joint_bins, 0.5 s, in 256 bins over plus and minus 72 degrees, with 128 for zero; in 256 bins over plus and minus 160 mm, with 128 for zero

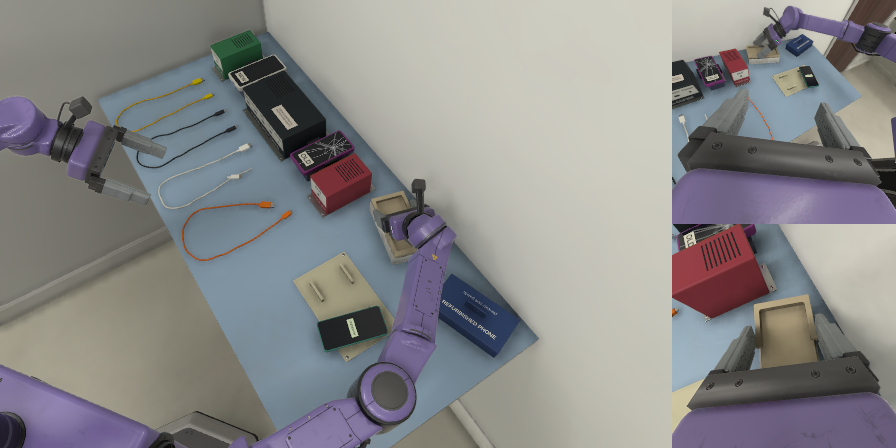R joints 72 44 106 49 99 54 -64, 748 -336 54, 60 46 -66, 61 -79 0, 83. L joints 164 31 19 111 46 -49 102, 500 76 320, 22 -84 -50, -97 -26 1, 94. Torso joints 681. Base. Camera 108 -416 1023, 49 18 -85, 34 -94 0

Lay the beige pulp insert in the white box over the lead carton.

128 128 128 127 128 128 127 254 128 128 128 128 128 128 128 255 128 128 128 128
